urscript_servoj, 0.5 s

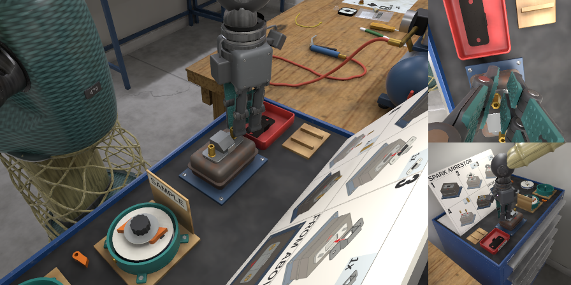R joints 156 7 19 100 -15 -60 152, 717 -110 90, 0 1 -100, 77 -63 0, 14. Torso joints 483. Camera 894 -516 438, -38 64 -67, 88 47 -5
servoj([2.7232, 0.1147, 0.3261, 1.7402, -0.2622, -1.0418, 2.6485])
rq_move(223)
set_torso([0.483])

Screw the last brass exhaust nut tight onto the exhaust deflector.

servoj([2.6695, 0.2930, 0.5209, 1.7852, -0.5170, -1.1048, 2.0008])
rq_move(254)
